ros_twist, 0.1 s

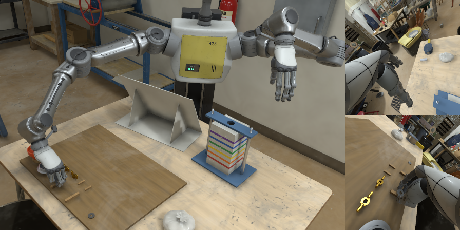R 654 -588 39, 0 0 -100, 69 72 0, 16, tips 16 33 134, 26 65 135, 7 64 135, -11 45 63. L 622 192 463, 0 0 -100, -100 0 0, 104, tips 9 10 133, 25 -112 135, 6 -113 135, -11 -113 131. Base. Camera 1613 -204 953, -85 4 -52, 2 100 6

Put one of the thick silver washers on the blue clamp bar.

right_twist: {linear: {x: -0.017, y: 0.204, z: 0.106}, angular: {x: -0.07, y: -0.01, z: -0.23}}
right_gripper: {position: 0.001}
right_thumb: {thumb_x: 0.001, thumb_y: 0.013, thumb_z: -0.002}
right_index: {index_x: -0.001, index_y: -0.012, index_z: 0.006}
right_middle: {middle_x: 0.001, middle_y: -0.013, middle_z: 0.000}
right_ring: {ring_x: 0.000, ring_y: 0.000, ring_z: 0.000}
left_twist: {linear: {x: 0.000, y: 0.000, z: 0.000}, angular: {x: 0.00, y: 0.00, z: 0.00}}
left_gripper: {position: 0.104}
left_thumb: {thumb_x: 0.000, thumb_y: 0.000, thumb_z: 0.000}
left_index: {index_x: 0.000, index_y: 0.000, index_z: 0.000}
left_middle: {middle_x: 0.000, middle_y: 0.000, middle_z: 0.000}
left_ring: {ring_x: 0.000, ring_y: 0.000, ring_z: 0.000}
cmd_vel: {linear: {x: 0.000, y: 0.000}, angular: {z: 0.00}}
